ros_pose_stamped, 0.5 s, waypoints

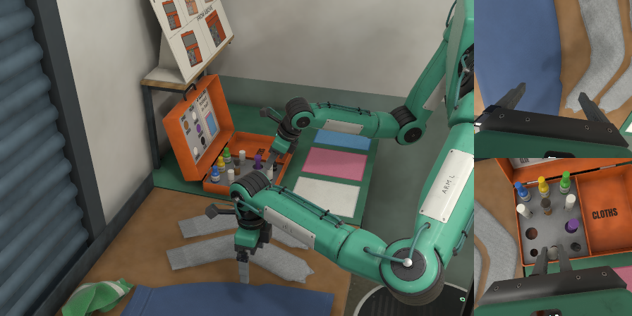R 602 -21 93, 42 0 -91, 0 -100 1, 20. L 522 419 115, 0 0 -100, 0 -100 0, 110. Base. Camera 251 1264 999, 28 -78 -55, -95 -32 -3
right_pose: {position: {x: 0.6018, y: -0.0209, z: 0.0934}, orientation: {x: 0.976, y: 0.002, z: 0.216, w: 0.002}}
right_gripper: {position: 0.0200}
left_pose: {position: {x: 0.5223, y: 0.4193, z: 0.1146}, orientation: {x: 1.000, y: 0.000, z: -0.001, w: 0.001}}
left_gripper: {position: 0.1100}
base: {forward: 0.0000, left: 0.0000, turn_left: 0.000}

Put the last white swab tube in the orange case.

right_pose: {position: {x: 0.6015, y: -0.0209, z: 0.0819}, orientation: {x: 0.976, y: 0.002, z: 0.217, w: 0.004}}
right_gripper: {position: 0.0163}
left_pose: {position: {x: 0.5224, y: 0.4194, z: 0.1145}, orientation: {x: 1.000, y: 0.000, z: -0.001, w: 0.001}}
base: {forward: -0.0001, left: 0.0002, turn_left: 0.000}
